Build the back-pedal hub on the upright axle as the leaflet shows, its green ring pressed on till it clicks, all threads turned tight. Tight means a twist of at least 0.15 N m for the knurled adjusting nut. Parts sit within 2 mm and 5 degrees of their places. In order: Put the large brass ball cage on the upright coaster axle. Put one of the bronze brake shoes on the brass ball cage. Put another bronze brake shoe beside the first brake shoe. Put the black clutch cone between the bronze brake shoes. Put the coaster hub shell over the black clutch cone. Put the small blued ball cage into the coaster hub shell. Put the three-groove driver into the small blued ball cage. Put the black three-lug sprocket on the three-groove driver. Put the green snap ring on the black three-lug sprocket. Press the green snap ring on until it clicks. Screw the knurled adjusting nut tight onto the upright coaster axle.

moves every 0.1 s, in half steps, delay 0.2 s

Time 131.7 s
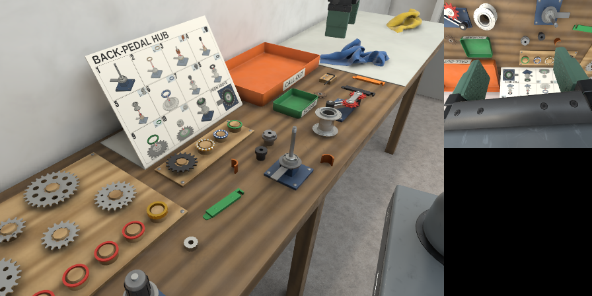C536 R561553428500600500455500411094e600499353

hold
R487512500499506498500
R468528498496516495471
R447548498493530492500
R430560497489542487500
R423566497487554485500
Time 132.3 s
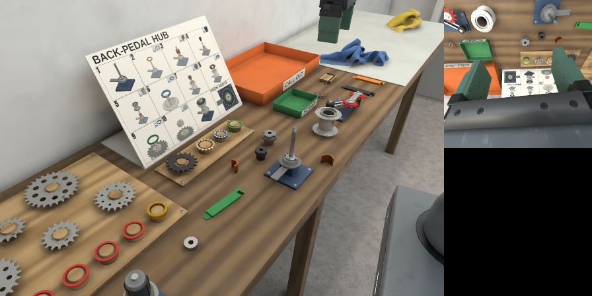C536 R557557428503600498448500415084e598500355

R421568496484560484500
R421566496481566485500
R419566497477570488500
R418566499474574492500
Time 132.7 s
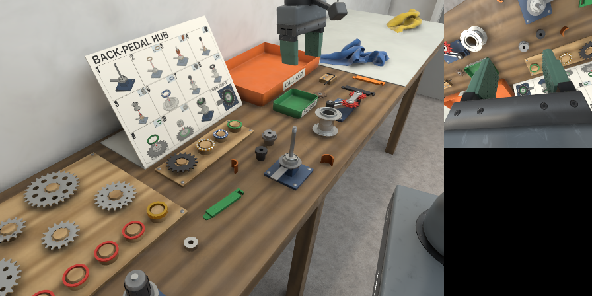C536 R541571427511598486419500441065e587504367

R418564501473576494500
R419564503472578497500
R419564503471578501500
R418564506472576505500
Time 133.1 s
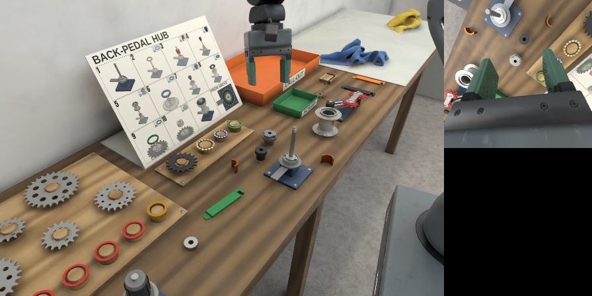C536 R524585427504593463400500491065e575515381

R419564509473576509500
R420564511476572512500
R421564511480570515500
R423566510482564516500
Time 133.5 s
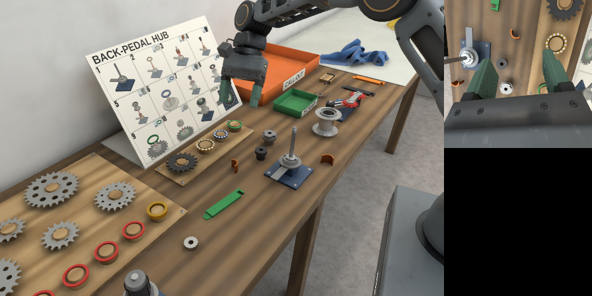C536 R506599428477584450410501544065e568526390

R426566511487558517500
R434558511490546514500
R448546508495532510500
R468528506498518507500
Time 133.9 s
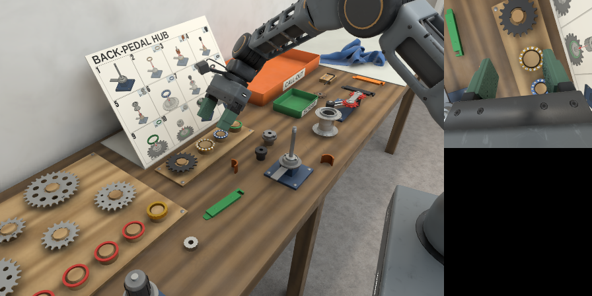C536 R490613430448574457437501577065e563533394

R487512504
hold
hold
R502502499
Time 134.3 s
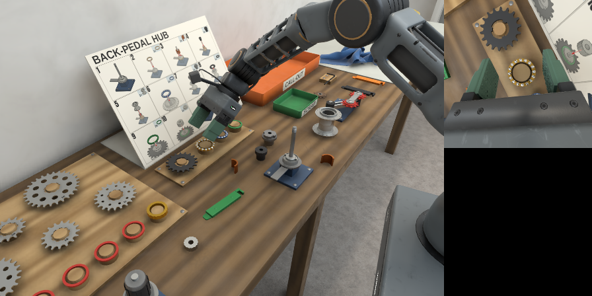C536 R484618431441571461445500584065e560538396

R501518497
R499536498
R499542498
R500534500
R500520500
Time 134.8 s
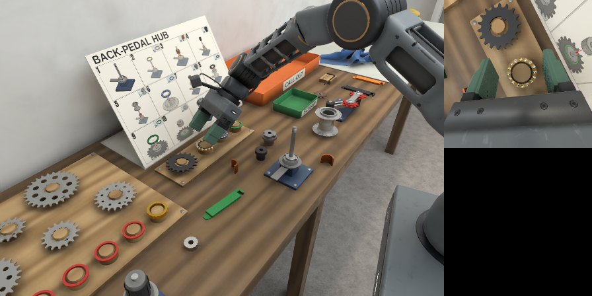C536 R484622430441571461445500584065e560540396

hold
R500500500
R500498500500500500496
hold
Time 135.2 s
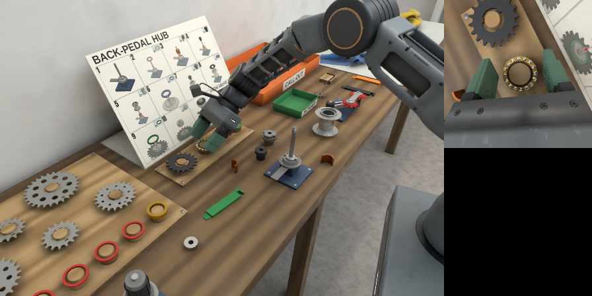C536 R484627430441571461445500584065e559542397

hold
R500500500500500500496
R500500500500500500496
R500500500500500500496
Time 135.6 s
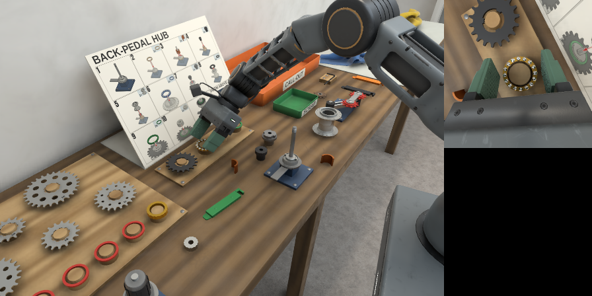C536 R484626430441571461445500584061e559542397

R500500500500500500496
R500500500500500500496
R500500500500500500496
R500500500500500500496
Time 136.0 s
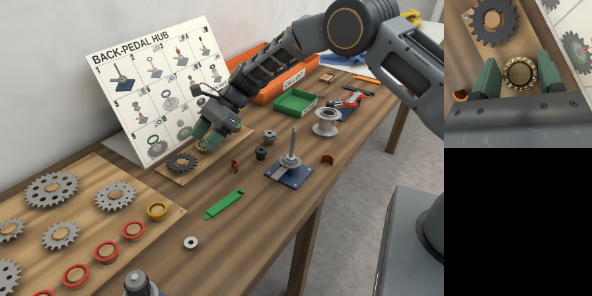C536 R484626430441571461445500584053e559542397

hold
R502500499500500500496
R502496499
R500478500500502500500
R502456499
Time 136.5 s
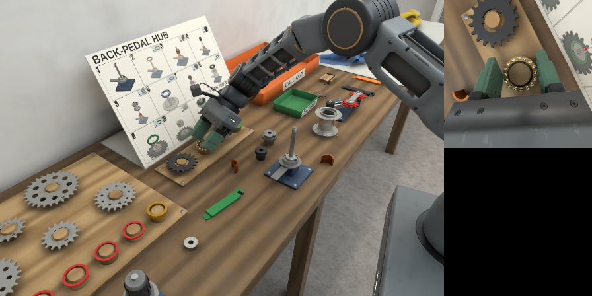C536 R484626430441571461445500584050e559542397

R513432494500504500500
R528418489500506500500
R544414481500508500500
R559422475500510500500
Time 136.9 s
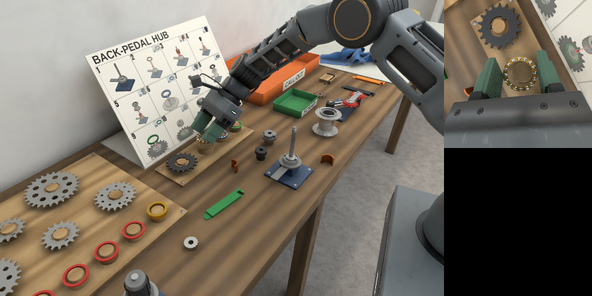C536 R485618430440571462447500585050e561536395

R570432469500510500500
R579442466500512500500
R585452464499512498500
R589460463499512498500
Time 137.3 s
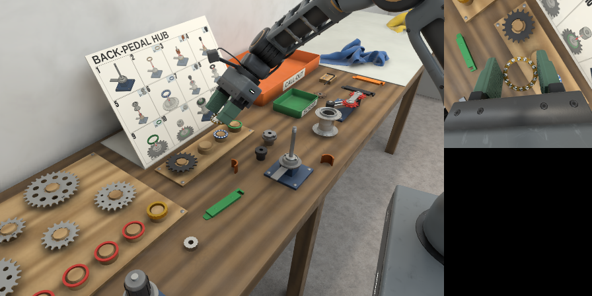C536 R497602425437570467453499588050e572520386

R590470460499512498500
R594480459500512500500
R596492459500510500500
R593508462497508499500
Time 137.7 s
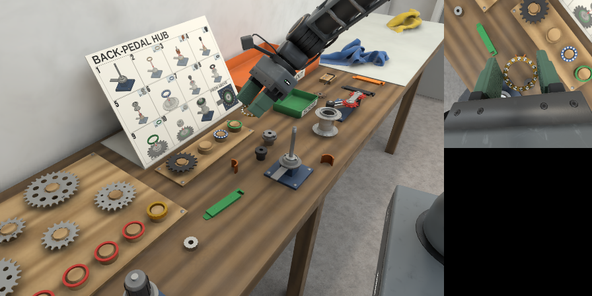C536 R515593417435571473462500592050e585507374

R572534470497506499500
R548558478499504498500
R524582488
R509592495
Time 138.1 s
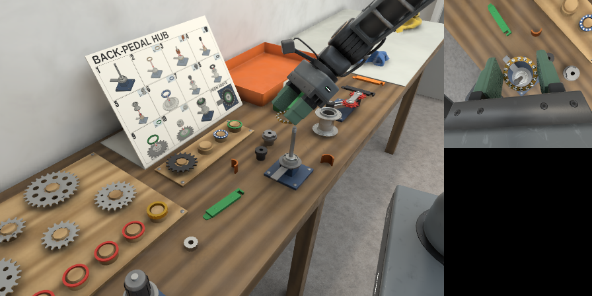C536 R533594410433570477468500595050e594502365

R503582501
R502560499
R502532499
hold
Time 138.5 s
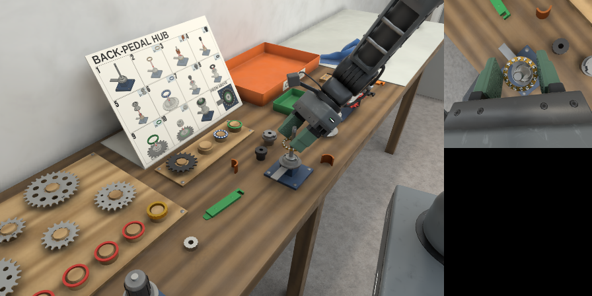C536 R536612409433571478469500595050e590507376

hold
hold
hold
R499504503
R497510505
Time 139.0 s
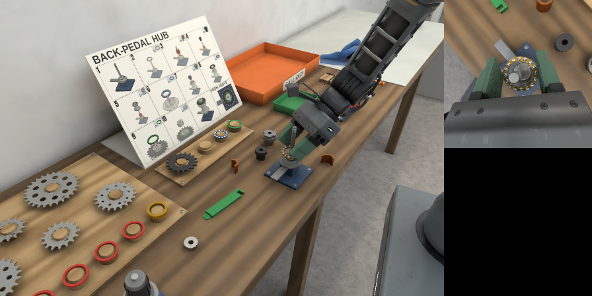C536 R536616408433571478469500595050e589509379

R497520503
R498524501
R500524500
R500520500
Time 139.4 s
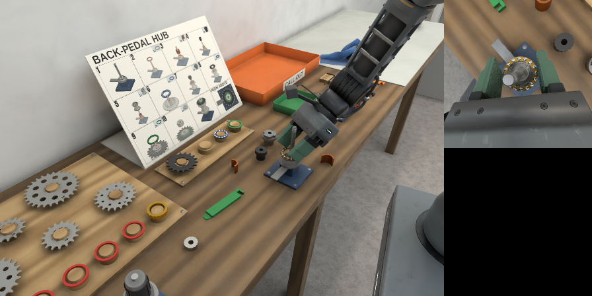C536 R536618409433571478469500595050e588510381

R500512500
hold
hold
R500500500500500500510
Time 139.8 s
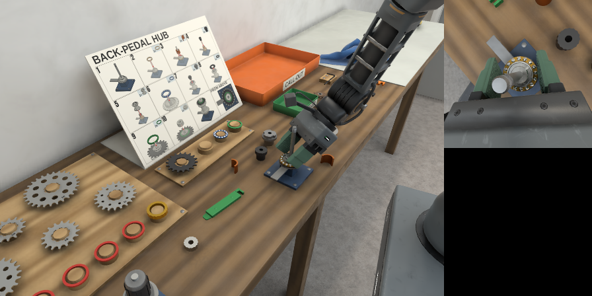C536 R536622409433571478469500595050e586512384

hold
hold
hold
hold
hold
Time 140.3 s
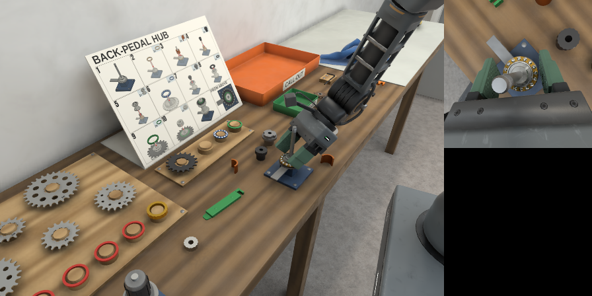C536 R536622409433571478469500595060e586512384

R500486500499502498500
R500458500501502497500
R496428501502502493496
R489406504505502488500
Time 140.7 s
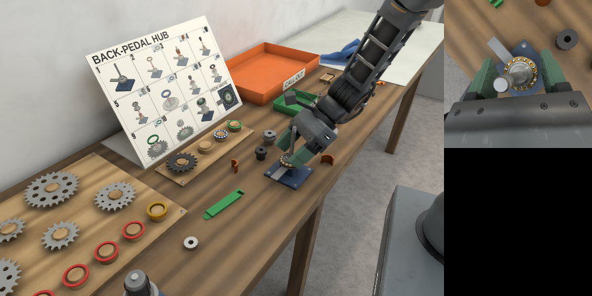C536 R536620409433571479470500595060e587512383

R473400507505502484500
R452408509507504481500
R433442513506504479496
R418490518506506479500
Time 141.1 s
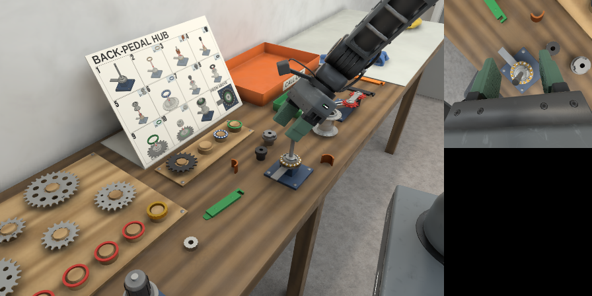C536 R532601410440578482471500596056e591504368

R418536518504506480496
R427568515504506480500
R444588510504504480496
R458600507505504482500
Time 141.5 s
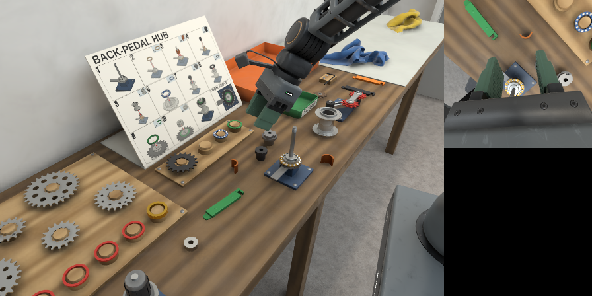C536 R518599413451586487474500597048e585505367

R474596504504504486496
R489580504503504491500
R498552501502502493500
R500524500
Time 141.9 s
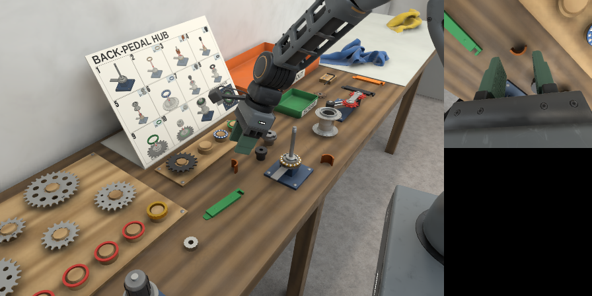C536 R508620414463593491477500597040e571514376

hold
hold
R499516498500496506497
R496530495497490511496
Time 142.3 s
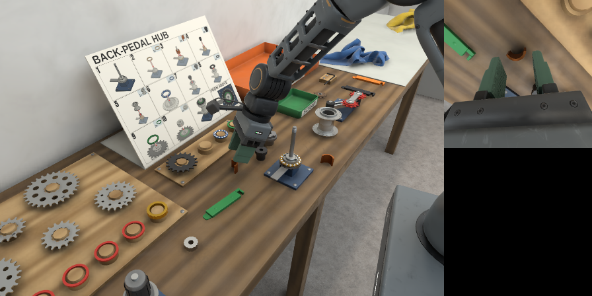C536 R508625415465593492478500597040e568517378

R497538497
R500532500
R502520499
hold
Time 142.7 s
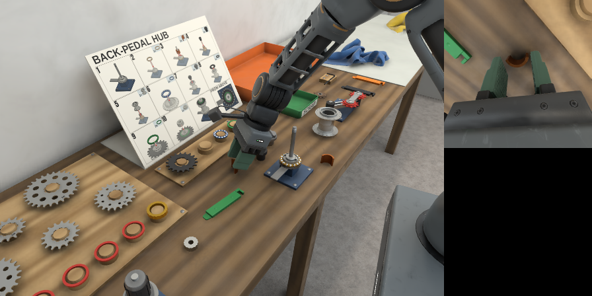C536 R507631414461591489473500596036e566520381

R500500500
R500498500500500500497
R500498500500500500496
R500500500
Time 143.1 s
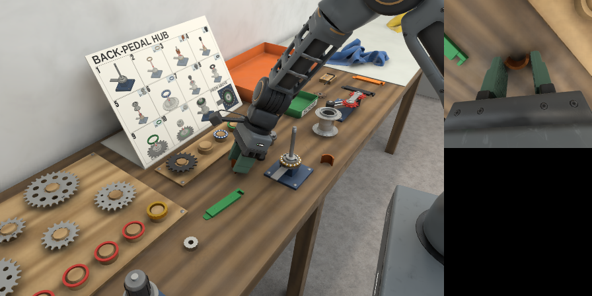C536 R507632414461591489473500596033e565521382

R500500500500500500497
hold
hold
R500496500
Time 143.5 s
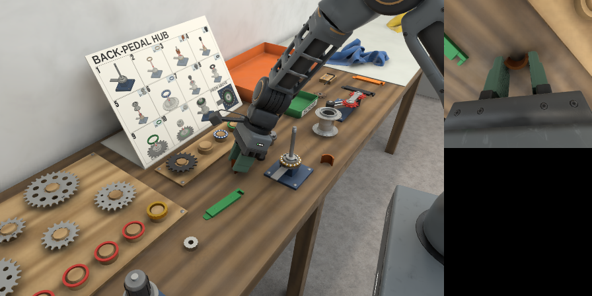C536 R507632414461591489473500596030e565521382

R500482500500498500500
R500462500500496500500
R506436500500490500500
R513416500500482500500
R527406500500472500500
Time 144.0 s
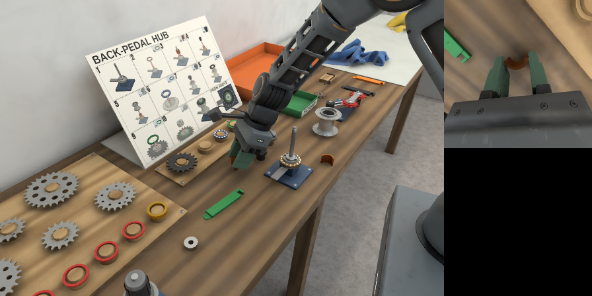C536 R507629414461591489472500596030e567519381

R540406500498466501500
R552410500498462501500
R561416499500460500500
R573424498500460500500
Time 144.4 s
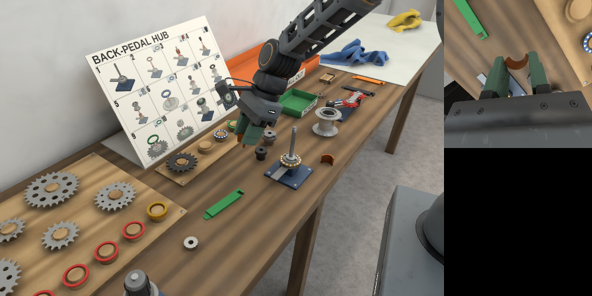C536 R511612414463592483458500591030e576511375

R581434497498462501500
R587456495498466501500
R585482496500470500500
R562524497499478498500
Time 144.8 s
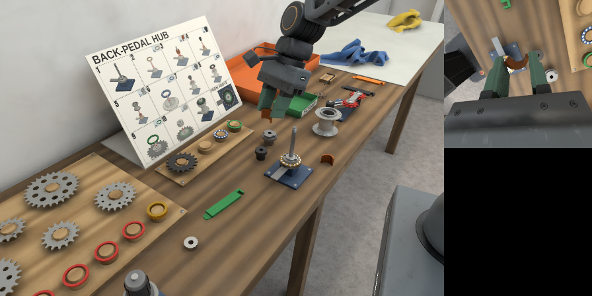C536 R528593414470591473432500574030e586505368

R534564500499486498500
R513596500
R504604499
R501590497
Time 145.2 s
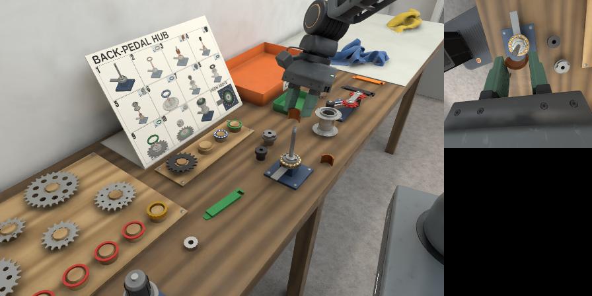C536 R541597413475591468421500562030e589504369

R500566500
R500534500
R500512500
R500500500
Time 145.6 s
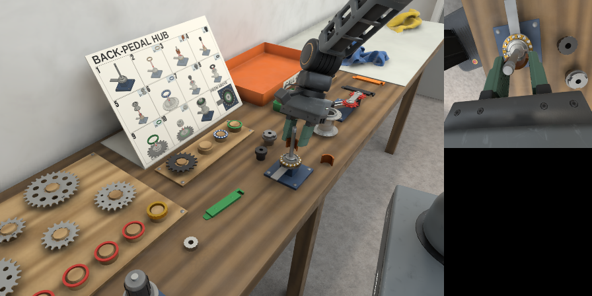C536 R541616413475591468421500561030e584510378

hold
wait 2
R502502499
R504506499
R504510499500502500500
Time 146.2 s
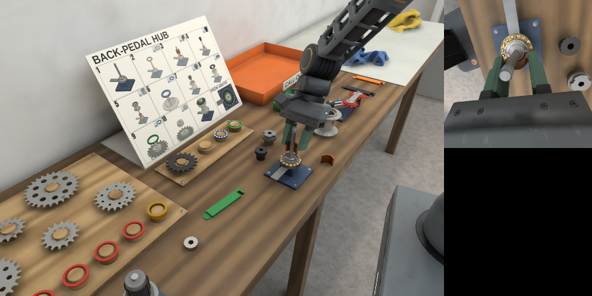C536 R541617413475591468421500561030e583510379

R502510499
R500512500
R500512500
hold
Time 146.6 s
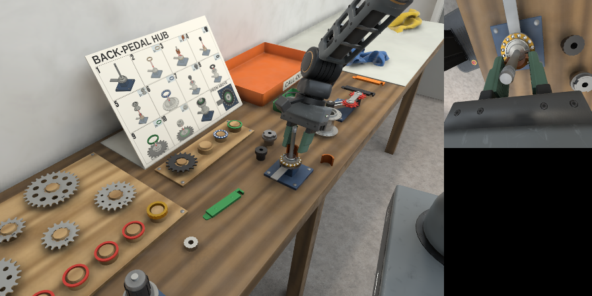C536 R542619413475591468421500562030e583511380

hold
hold
R500500500500500500507
hold
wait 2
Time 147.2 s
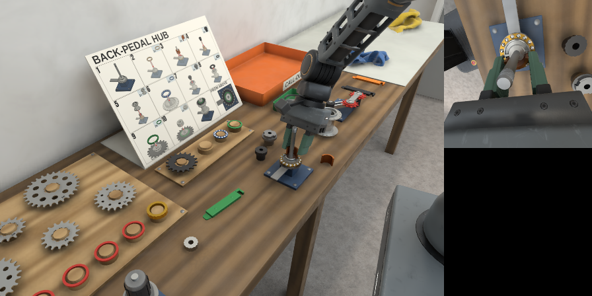C536 R542620413475591468421500562030e583511381

hold
hold
R503486501
R507462502
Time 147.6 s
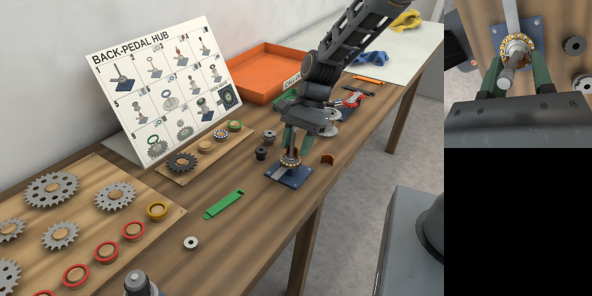C536 R542620413475591468421500562037e583511381

R525460507
R551484515500498500500
R573516525
R584544527
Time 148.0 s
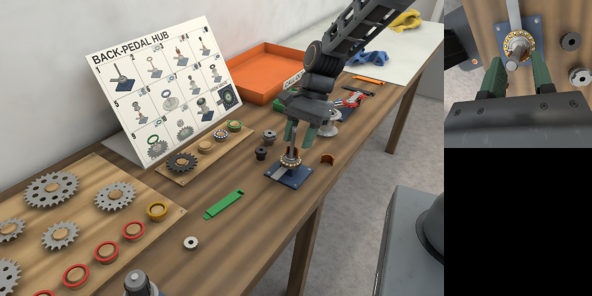C536 R544615413475591468421500562037e585509377

R581552524500498500500
R567544520
R544526513
R521512506
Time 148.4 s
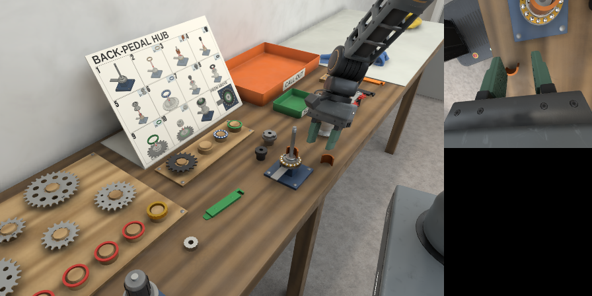C536 R560622419475591468421500561037e591511384

hold
hold
hold
R499512503500480500500
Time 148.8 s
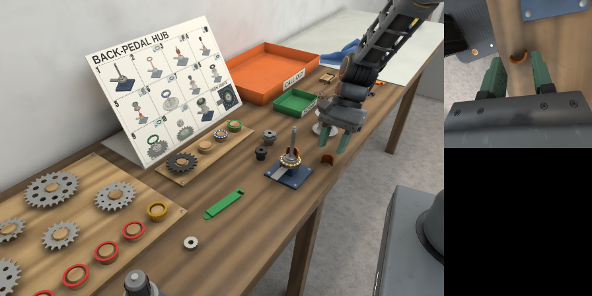C536 R566625420475591468420500561037e593513387

R499524504500464500500
R499534504500472500500
R500534500500488500497
R500522500500498500496
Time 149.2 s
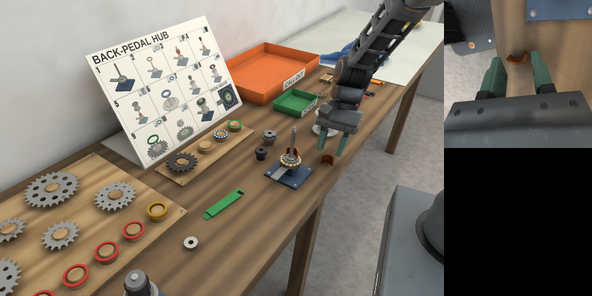C536 R566629421481591464412500547037e591515389

hold
R500500500
R502500499500500500497
R500500500
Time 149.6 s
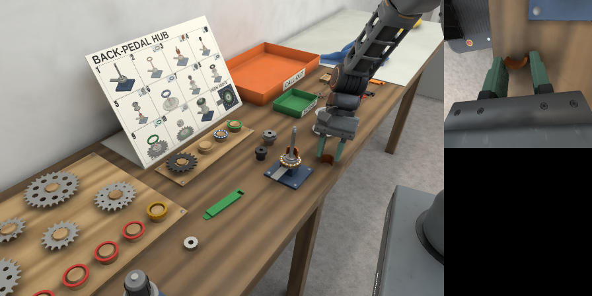C536 R566632421481591464411500545033e590518393

R500500500500500500497
hold
R500496500
R500482500500498500496
R498464501500490500509
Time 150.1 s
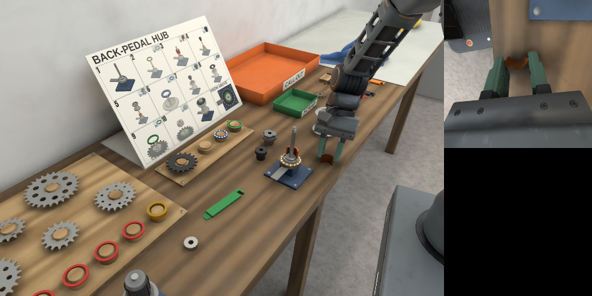C536 R566632421481591464411500545030e590518393

R496448499500470500500
R494438500500448500500
R491436499500432500500
R489438497500426500500
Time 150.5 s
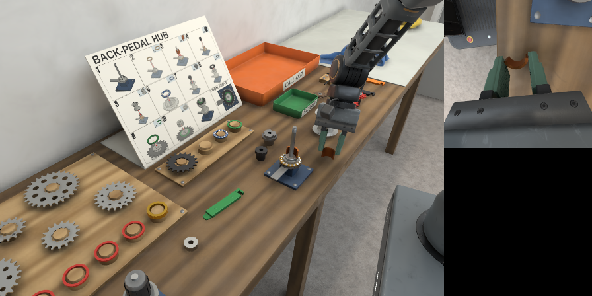C536 R566626421485591462407500537030e590515389

R486442496500424500500
R486448496498422501500
R486452494498422501500
R483454493500424500500
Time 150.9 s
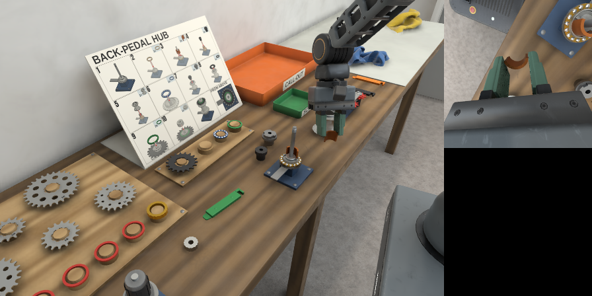C536 R564612421506592460401500486030e587511382

R480456492500424500500
R478458490500424500500
R477460488500424500500
R477462486500426500500
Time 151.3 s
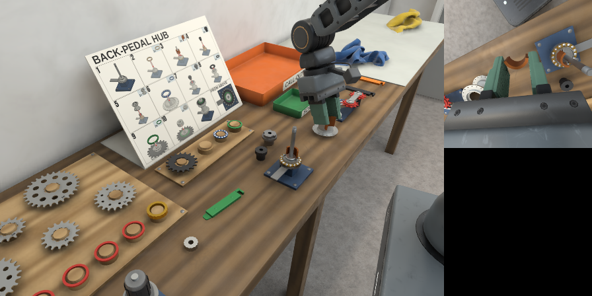C536 R561604419524591468420500440030e584508376

R474464485500426500500
R472466486500424500500
R469468483500424500500
R465472482500424500500
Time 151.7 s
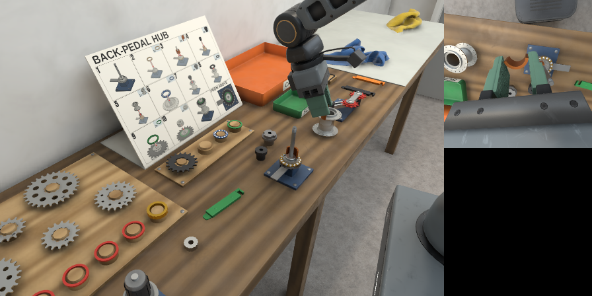C536 R555594416539591488470500405030e583505368

R460478479500424500500
R455486479500424500500
R452498476501426502500
R452518476499428503500
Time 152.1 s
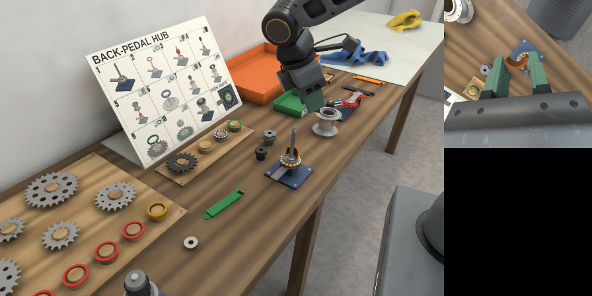C536 R548588412540591510525500403030e585503360

R462548481498436501500
R477578486500448500500
R491600492500470500500
R499606496
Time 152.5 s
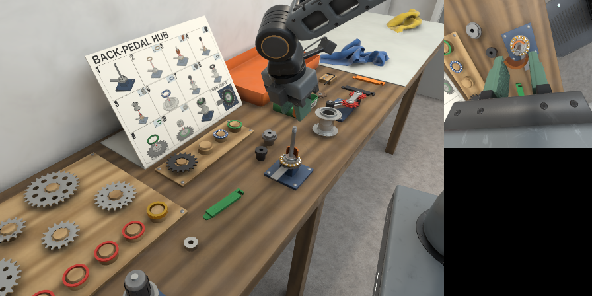C536 R538592408529591528570500429030e585502356

R500592500
R500568500501500502500
R502536499
hold
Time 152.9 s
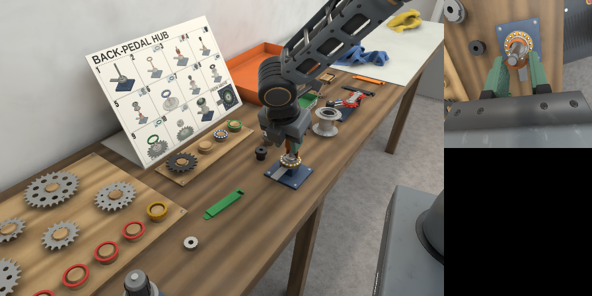C536 R537613407526591532579499439030e575507361

hold
hold
hold
R501502502
R501506504500498500500
